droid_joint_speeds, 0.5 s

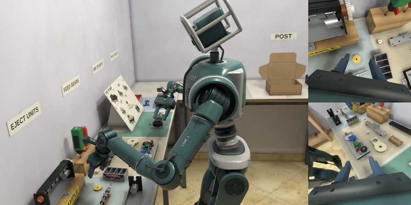R joints -36 45 35 122 -81 76 -64, 305 -319 135, 33 69 -64, 90 -44 0, 54. L joints 37 36 -41 98 -132 75 7, 540 172 89, 39 -26 -88, -53 -85 2, 58. Torso joints 485. Base. Camera 141 1297 780, 11 -94 -32, -99 -10 -6

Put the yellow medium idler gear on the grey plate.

[0.00, 0.00, 0.00, 0.00, 0.00, 0.00, 0.00, 0.51, -0.07, -0.05, -0.05, -0.18, -0.07, -0.19, -0.07, 0.51, 0.000, 0.000, 0.000, 0.000]
